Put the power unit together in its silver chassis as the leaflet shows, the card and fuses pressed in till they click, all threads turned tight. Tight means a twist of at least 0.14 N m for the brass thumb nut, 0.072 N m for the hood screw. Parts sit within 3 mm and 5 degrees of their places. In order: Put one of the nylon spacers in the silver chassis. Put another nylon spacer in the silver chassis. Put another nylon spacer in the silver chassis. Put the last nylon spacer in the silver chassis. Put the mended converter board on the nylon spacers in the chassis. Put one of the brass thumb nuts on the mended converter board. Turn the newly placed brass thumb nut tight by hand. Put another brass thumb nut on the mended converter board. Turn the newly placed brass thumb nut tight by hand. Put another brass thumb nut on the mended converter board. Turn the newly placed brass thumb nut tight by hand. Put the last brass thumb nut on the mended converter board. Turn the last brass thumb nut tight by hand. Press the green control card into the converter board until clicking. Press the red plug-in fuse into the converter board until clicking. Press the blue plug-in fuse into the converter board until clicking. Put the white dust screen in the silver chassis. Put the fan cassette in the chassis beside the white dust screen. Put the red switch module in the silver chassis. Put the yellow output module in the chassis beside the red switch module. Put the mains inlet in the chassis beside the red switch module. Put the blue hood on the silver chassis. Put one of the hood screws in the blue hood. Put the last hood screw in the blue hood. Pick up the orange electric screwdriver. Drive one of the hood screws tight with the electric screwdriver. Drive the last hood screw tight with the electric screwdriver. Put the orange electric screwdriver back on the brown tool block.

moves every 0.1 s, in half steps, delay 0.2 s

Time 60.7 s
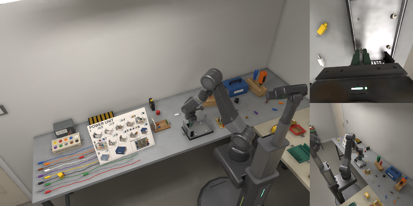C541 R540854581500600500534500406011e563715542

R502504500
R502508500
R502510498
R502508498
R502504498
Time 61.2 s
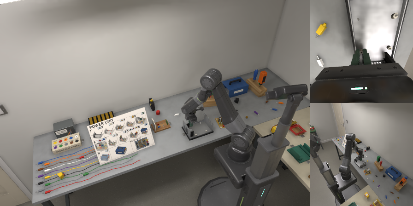C541 R540856581500600500534500406011e563715543

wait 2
R502498500500500500510
R502498500500500500506
hold
R502500498
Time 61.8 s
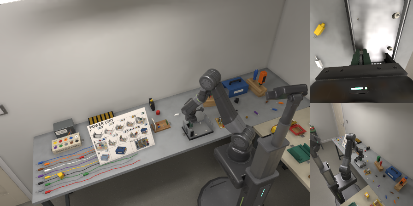C541 R540857581500600500534500406011e562716544

hold
hold
R502492498
R502480498
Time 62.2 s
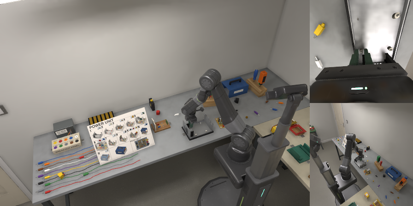C541 R540857581500600500534500406017e562716544

R502466498
R502452500
R500452500
R502464498
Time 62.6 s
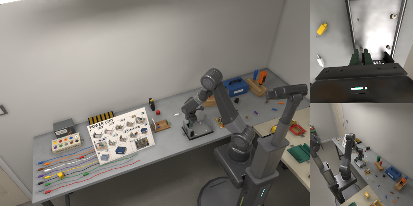C541 R540853581500600500534500406017e564714542

R502480498
hold
hold
hold
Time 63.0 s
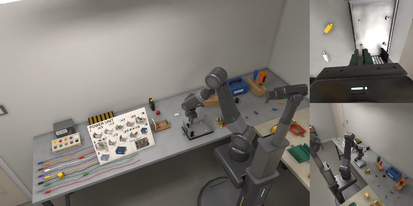C541 R540846581500600500534500406017e569710538

R502488500500500500515
R502474500
R502452498
R502436498
R510432499
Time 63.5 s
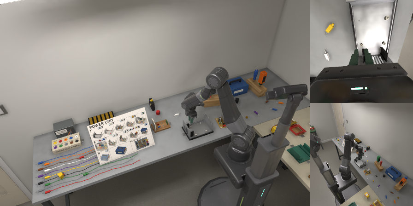C541 R540843581500600500534500406029e571709537

R524444498
R550466498
R576488498
R602500500500498500500
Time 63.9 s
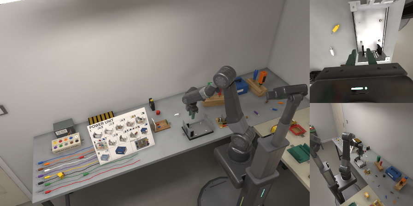C541 R541831581500600500534501406032e580703531

R622504500
R633506497500498500500
R637510497
R637516499
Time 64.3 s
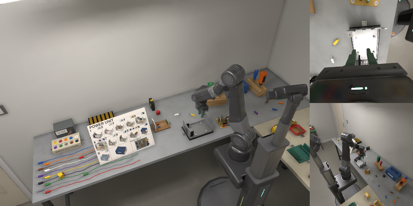C541 R562829581500600500535500406032e591700528

R637522499500498498500
R635528499
R635532499500498498500
R633532499500498498500
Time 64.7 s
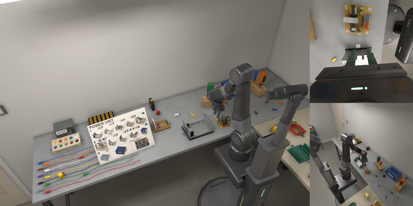C541 R591832580499600500536500407032e601698528

R627532498500498498500
R612530499500498498500
R596528500
R576528500
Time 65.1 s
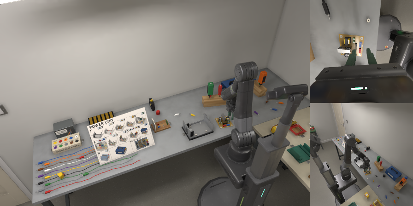C541 R619839580499600500537500407032e609700537

R558526499
R538520501
R522512500500498498500
R508506499
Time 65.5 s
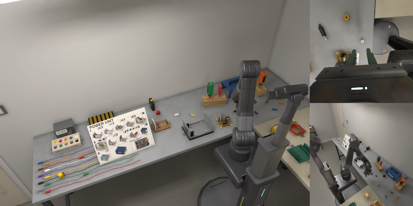C541 R636845580499600500538500407032e617703545

R502502498
hold
hold
hold
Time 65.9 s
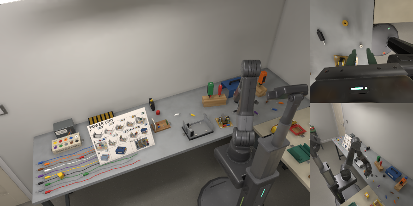C541 R639847580500600500538500408032e618704548

hold
hold
R496498500
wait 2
R500500498
hold
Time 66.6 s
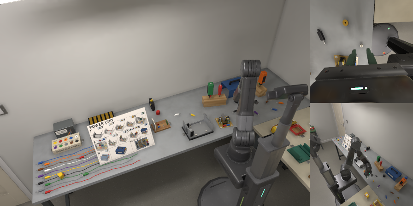C541 R638847580500600500538500408032e618704548

R500500498500500500492
R500506498
R500516500
R500530500
R500542500
R500542500
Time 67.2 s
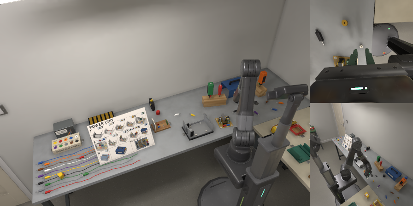C541 R638849580500600500538500408024e618705550

R498538500
R498526498
R500516498
R500506498
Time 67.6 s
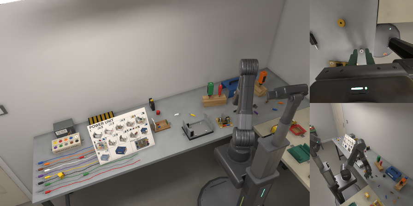C541 R638858580500600499538500408024e620710560

hold
hold
R498498498502500500476
hold
R500500498500500500500
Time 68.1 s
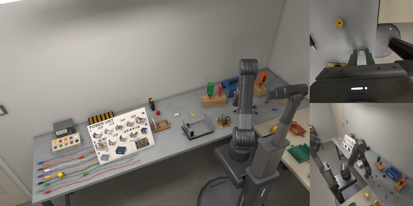C541 R638859580500600500538500408024e620712563

hold
hold
hold
R500490500
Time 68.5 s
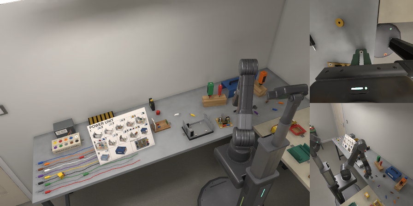C541 R638859580500600500538500408011e620712562

R500476500
R498456498
R498440498
R492434499
R482440501
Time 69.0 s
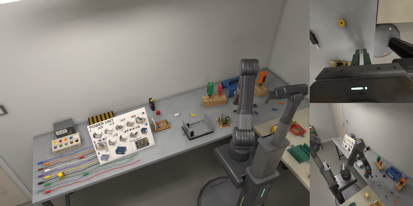C541 R638854580500600500538500408011e619708557

R458456503500502500500
R433470507
R407474508
R389472511500502500500
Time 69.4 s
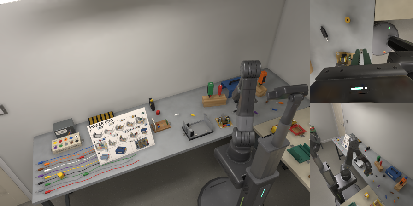C541 R634842581500600500538500407011e615701542

R377470512
R373470512500502502500
R373470512
R372470514500502502500
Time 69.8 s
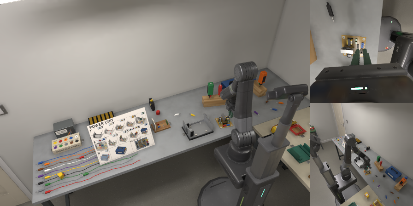C541 R612836583501600500537500407011e606699535

R375472512
R379476512500502502500
R391484511
R407490510500502502500
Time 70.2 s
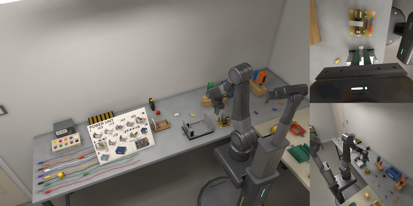C541 R585830586501600500536500407011e598699530

R425502508
R445516506
R468538503
R488558501
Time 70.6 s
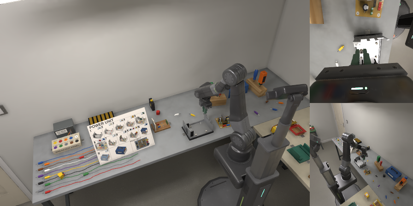C541 R565828588501600500534500406011e590700531

R498572500
R500574500
R502564500
R502552498
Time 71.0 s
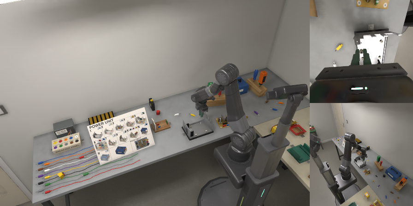C541 R560839588500600500534500406011e582705539

R502536498
R502522498
R502510498
hold
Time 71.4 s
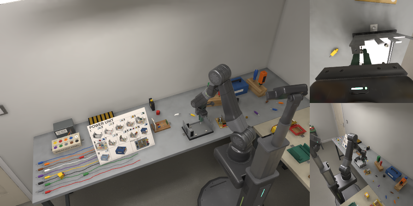C541 R560851588500600500534500406011e575711547

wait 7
R502498500
hold
hold
R502498498
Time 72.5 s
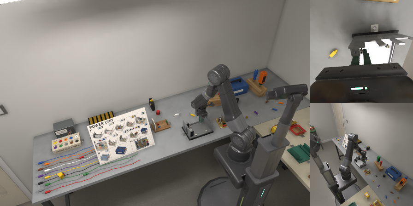C541 R560853588500600500534500406011e574712548

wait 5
R502502498
hold
R502502498
R502502498
R502504498
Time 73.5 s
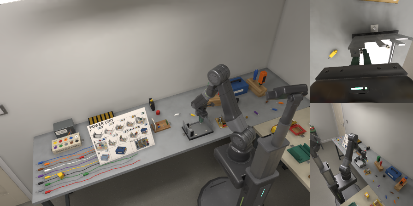C541 R560853588500600500534500406011e574712548

R500504498
R500504498
R502504500
hold
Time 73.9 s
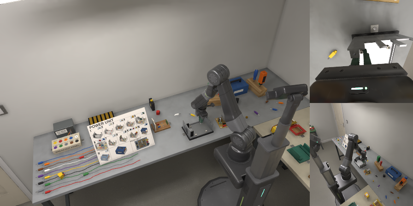C541 R561854588500600500534500406011e574712549

R502500498
hold
hold
R500504498
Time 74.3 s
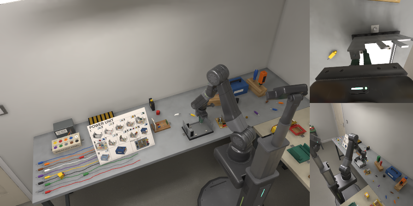C541 R561854588500600500534500406011e573713549

R500510498
R502512500
R502508500
R502504498
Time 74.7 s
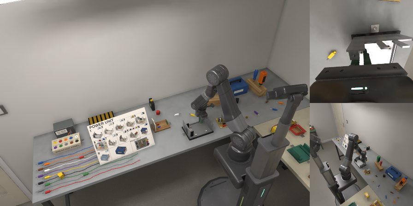C541 R560856588500600500534500406011e573713550

hold
hold
hold
R500498500500502500510
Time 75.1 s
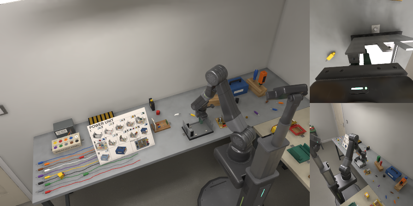C541 R561857588500600500534500406011e572714551

R500498500500502500506
hold
R502500498
hold
hold
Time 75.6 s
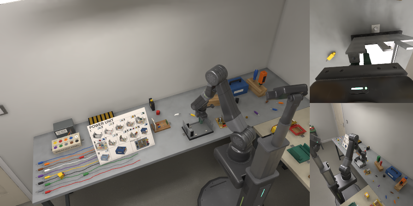C541 R560857588500600500534500406014e572714551

R502492498
R502480498
R502466498
R500452498
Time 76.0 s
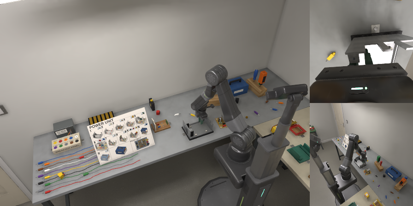C541 R561857588500600500534500406017e572714551

R500452498
R502464498
R502480500
hold
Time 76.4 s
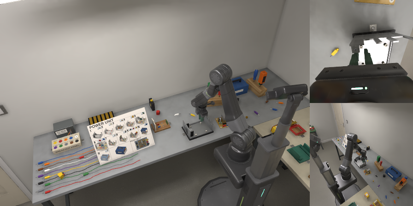C541 R560848588500600500534500406017e577709545

hold
hold
R500490498500498500527
R502476498
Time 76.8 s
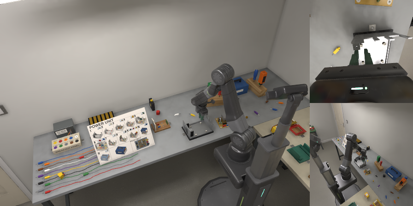C541 R561845588500600500534500406017e579708543

R502456498
R502440500
R506436498500506500500
R512442499500514500500
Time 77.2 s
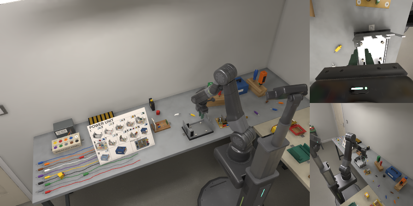C541 R561839588500600500534500406031e582706540

R528462502500530500500
R546482504498546500500
R566498507498568500500
R578506508500584500500
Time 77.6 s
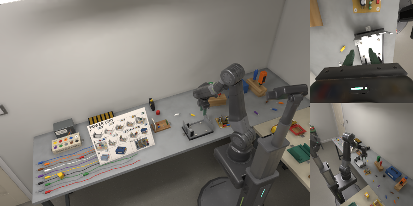C541 R565829589500600500519500402044e589701533

R588512507500592500500
R592514507500596500500
R590520509500596500500
R584524509500592498500
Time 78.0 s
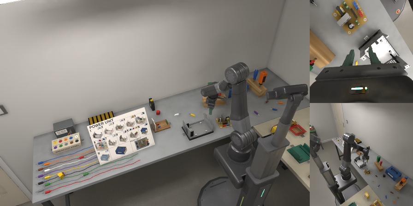C541 R581830590499600500458499409044e595700534

R576524506500580498500
R564522505500568498500
R552518504500556498500
R540514503500544500500
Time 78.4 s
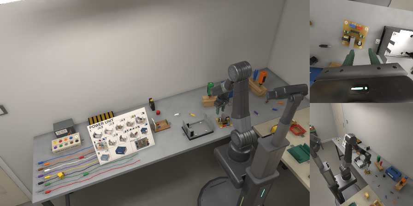C541 R599835592499600500412499452044e600701538

R526508502502528500500
R516506499502516498500
R508502499500508498500
hold
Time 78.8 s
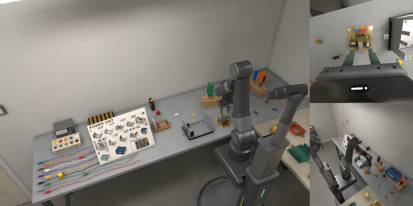C541 R606838593499600500402499479044e603702542

hold
hold
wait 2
R498508498500500500490
R498518498
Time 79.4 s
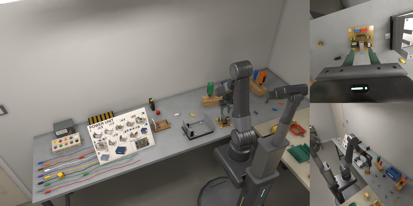C541 R607838593500600500402500481044e603702543

R500532498
R500540498
R500540498
R500534498
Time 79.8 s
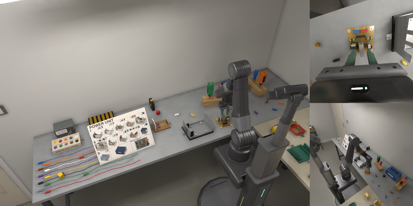C541 R607844593500600500402500481034e602704547

R500524498
R500516498
R500508498
hold
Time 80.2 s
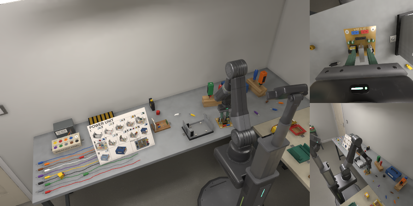C541 R607850593500600500402500481034e600707554

hold
hold
R500498498500498500466
hold
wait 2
